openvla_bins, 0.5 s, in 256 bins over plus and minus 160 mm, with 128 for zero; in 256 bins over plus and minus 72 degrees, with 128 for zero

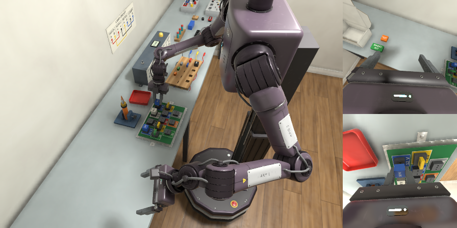R -80 -72 1346, -7 82 57, 95 23 -22, 27. L -91 254 738, -73 41 54, 3 -78 63, 110. Base. Camera 1051, -3 -63 -77

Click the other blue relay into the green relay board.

130 142 145 128 128 128 36 129 128 127 128 128 128 255 128 128 128
